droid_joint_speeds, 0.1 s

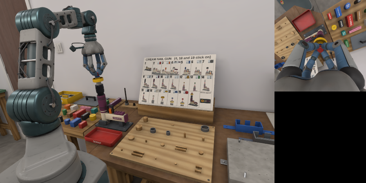R joints -53 45 16 74 23 91 -26, 543 161 299, 0 0 -100, 98 21 0, 15, tips 0 -17 157, 18 0 156, 0 17 157, -17 0 157. Torso joints 570. Base. Camera -157 -351 446, 88 36 -31, 35 -93 -11

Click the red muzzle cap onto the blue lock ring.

[0.71, -0.90, -0.34, 0.32, -0.29, 0.01, 0.48, 1.00, 0.000, 0.000, 0.000, 0.000, 0.000, 0.000, 0.000, 0.000, 0.000, 0.000, 0.000, 0.000, 0.002, 0.000, 0.000, 0.00]
